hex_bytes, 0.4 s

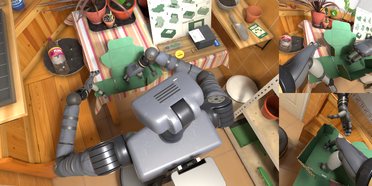R -35 1103 613, -1 100 1, -95 -1 -31, 52, tips 15 13 124, 23 81 125, 6 80 125, -10 40 66, -22 39 59. L -204 1070 567, 73 64 23, 29 0 -96, 96, tips 17 37 107, 21 -130 107, 4 -130 108, -13 -130 104, -31 -124 84. Base. Camera 1880, 0 90 43, 100 0 0

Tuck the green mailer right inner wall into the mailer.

8008008008008008007798008008008107F67FE8008008008008008008008008008377089A068D8069130007E6802802800800800800800800800800800800800800800800800
